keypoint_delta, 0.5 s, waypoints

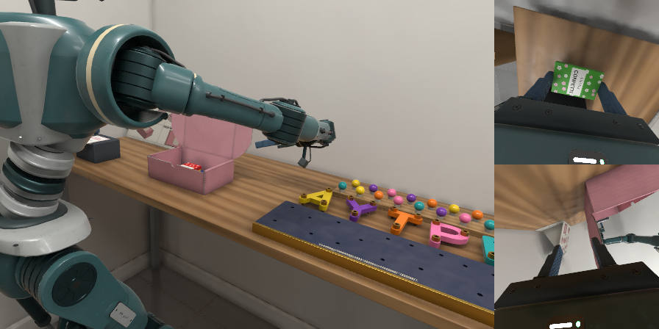R 74 272 1056, -82 35 45, -52 -11 -85, 56. L -630 354 1289, -10 99 6, 57 1 82, 82. Base. Camera 408, 2 31 95, 100 -7 0

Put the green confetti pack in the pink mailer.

R500500500 L503448504493500489508500511 B500500500
